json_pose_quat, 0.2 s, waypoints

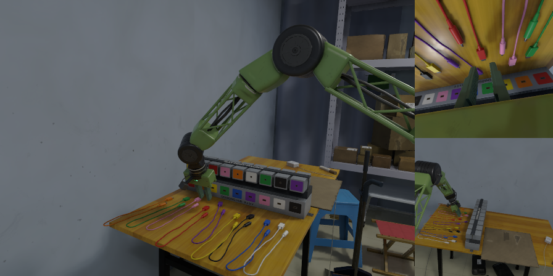R 1003 -102 46, 1 -41 -91, 100 2 0, 25. Base. Camera 457 751 472, 53 -83 -18, -84 -54 1
{"arm": {"position": [1.003, -0.102, 0.046], "rotation": [0.149, 0.686, 0.697, -0.145], "gripper": 0.025}, "base": [0.000, 0.000, 0.000]}

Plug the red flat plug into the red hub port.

{"arm": {"rotation": [0.147, 0.687, 0.697, -0.145]}}
